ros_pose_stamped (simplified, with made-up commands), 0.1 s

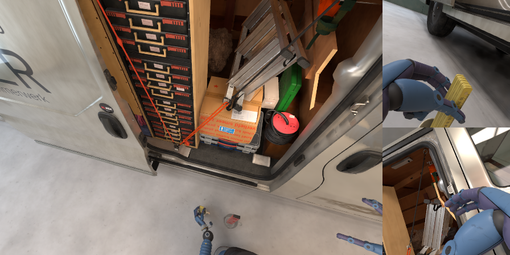R 425 -104 1378, 48 87 -14, 79 -36 49, 116, tips 15 -27 139, 23 111 142, 6 111 142, -11 112 137. L 500 398 201, 90 -1 -43, -2 -100 -2, 33, tips 14 -22 145, 24 -70 142, 6 -70 143, -8 -32 65. Camera 221 346 2085, 48 17 -86, 28 -96 -4
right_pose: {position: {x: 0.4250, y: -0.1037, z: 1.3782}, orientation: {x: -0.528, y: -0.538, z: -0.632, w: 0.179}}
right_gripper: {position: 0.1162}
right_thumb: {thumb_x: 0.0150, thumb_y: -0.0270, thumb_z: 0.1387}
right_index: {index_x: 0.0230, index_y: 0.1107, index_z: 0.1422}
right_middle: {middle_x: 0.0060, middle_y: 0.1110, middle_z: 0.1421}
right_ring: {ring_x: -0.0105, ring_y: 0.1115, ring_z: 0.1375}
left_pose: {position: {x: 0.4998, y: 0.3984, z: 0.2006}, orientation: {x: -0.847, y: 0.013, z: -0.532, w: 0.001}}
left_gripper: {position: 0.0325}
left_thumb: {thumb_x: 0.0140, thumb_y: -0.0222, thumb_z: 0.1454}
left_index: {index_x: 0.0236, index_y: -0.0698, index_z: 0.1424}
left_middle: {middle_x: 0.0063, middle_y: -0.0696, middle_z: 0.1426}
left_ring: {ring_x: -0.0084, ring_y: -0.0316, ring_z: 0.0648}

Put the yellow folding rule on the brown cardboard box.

right_pose: {position: {x: 0.4247, y: -0.1040, z: 1.3784}, orientation: {x: -0.529, y: -0.538, z: -0.632, w: 0.178}}
left_pose: {position: {x: 0.4992, y: 0.3989, z: 0.2342}, orientation: {x: -0.847, y: 0.013, z: -0.532, w: 0.001}}
left_gripper: {position: 0.0177}
left_thumb: {thumb_x: 0.0167, thumb_y: -0.0525, thumb_z: 0.1426}
left_index: {index_x: 0.0216, index_y: -0.0504, index_z: 0.1363}
left_middle: {middle_x: 0.0060, middle_y: -0.0507, middle_z: 0.1348}
left_ring: {ring_x: -0.0084, ring_y: -0.0326, ring_z: 0.0621}
